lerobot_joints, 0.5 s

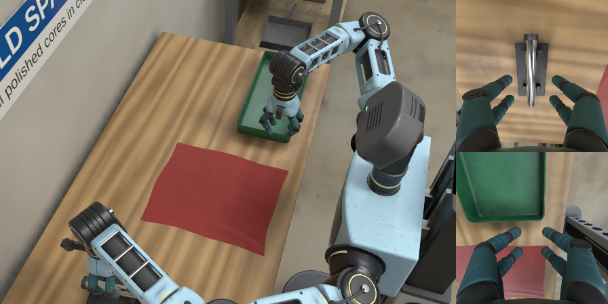R joints 128 75 -105 136 -68 97 62, 321 -241 91, 0 0 -100, -100 0 0, 31, tips 19 -24 131, 19 24 131, -19 24 131, -19 -23 131. L joints 111 43 -103 70 -76 97 -59, 561 298 101, 0 0 -100, 9 -100 0, 60, tips 19 38 131, 19 -38 131, -19 -38 131, -19 38 131. Torso joints 578. Base. Camera 171 681 1156, 19 -59 -79, -95 -31 0
{"right_j1.pos": 127.6, "right_j2.pos": 74.6, "right_j3.pos": -105.1, "right_j4.pos": 136.1, "right_j5.pos": -67.8, "right_j6.pos": 97.5, "right_j7.pos": 61.9, "right_grip.pos": 28, "right_thumb_x.pos": 18.6, "right_thumb_y.pos": -23.8, "right_thumb_z.pos": 131.3, "right_index_x.pos": 18.6, "right_index_y.pos": 23.5, "right_index_z.pos": 131.1, "right_middle_x.pos": -18.6, "right_middle_y.pos": 23.5, "right_middle_z.pos": 131.1, "right_ring_x.pos": -18.6, "right_ring_y.pos": -23.5, "right_ring_z.pos": 131.1, "left_j1.pos": 111.5, "left_j2.pos": 43.4, "left_j3.pos": -103.4, "left_j4.pos": 70.0, "left_j5.pos": -76.0, "left_j6.pos": 96.7, "left_j7.pos": -59.2, "left_grip.pos": 54, "left_thumb_x.pos": 18.6, "left_thumb_y.pos": 38.0, "left_thumb_z.pos": 131.2, "left_index_x.pos": 18.6, "left_index_y.pos": -37.9, "left_index_z.pos": 131.3, "left_middle_x.pos": -18.6, "left_middle_y.pos": -37.9, "left_middle_z.pos": 131.3, "left_ring_x.pos": -18.6, "left_ring_y.pos": 37.7, "left_ring_z.pos": 131.1, "t1.pos": 578.3, "forward.pos": 0.0, "left.pos": 0.0, "turn_left.pos": 0.0}

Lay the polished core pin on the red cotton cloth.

{"right_j1.pos": 128.9, "right_j2.pos": 74.3, "right_j3.pos": -105.2, "right_j4.pos": 135.5, "right_j5.pos": -66.8, "right_j6.pos": 98.1, "right_j7.pos": 61.7, "right_grip.pos": 28, "right_thumb_x.pos": 18.6, "right_thumb_y.pos": -24.0, "right_thumb_z.pos": 131.3, "right_index_x.pos": 18.6, "right_index_y.pos": 23.7, "right_index_z.pos": 131.4, "right_middle_x.pos": -18.6, "right_middle_y.pos": 23.7, "right_middle_z.pos": 131.4, "right_ring_x.pos": -18.6, "right_ring_y.pos": -23.7, "right_ring_z.pos": 131.4, "left_j1.pos": 112.2, "left_j2.pos": 42.9, "left_j3.pos": -103.6, "left_j4.pos": 69.3, "left_j5.pos": -75.5, "left_j6.pos": 97.3, "left_j7.pos": -59.4, "left_grip.pos": 54, "left_thumb_x.pos": 18.6, "left_thumb_y.pos": 37.6, "left_thumb_z.pos": 131.3, "left_index_x.pos": 18.6, "left_index_y.pos": -37.3, "left_index_z.pos": 131.5, "left_middle_x.pos": -18.6, "left_middle_y.pos": -37.3, "left_middle_z.pos": 131.5, "left_ring_x.pos": -18.6, "left_ring_y.pos": 37.5, "left_ring_z.pos": 131.0, "t1.pos": 563.9, "forward.pos": -0.2, "left.pos": -0.1, "turn_left.pos": 0.0}
